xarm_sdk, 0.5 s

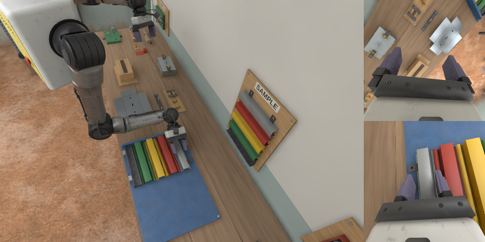R 249 -477 45, -30 -76 -58, -93 37 1, 46. L 455 31 341, -5 -39 -92, -98 -15 11, 94. Base. Camera -141 -842 920, 46 43 -77, 73 -68 5
right.set_servo_cartesian([249.1, -476.6, 44.9, 179.5, -54.3, -111.0])
right.set_gripper_position(415)
left.set_servo_cartesian([454.7, 31.5, 340.9, 172.9, -21.8, -78.9])
left.set_gripper_position(850)
base.move(0.0, 0.0, 0.0)

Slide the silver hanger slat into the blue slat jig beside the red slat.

right.set_servo_cartesian([217.3, -496.2, 117.7, 179.7, -54.1, -111.0])
right.set_gripper_position(850)
left.set_servo_cartesian([454.9, 31.1, 340.9, 172.9, -21.8, -78.9])
base.move(0.0, 0.1, 0.0)
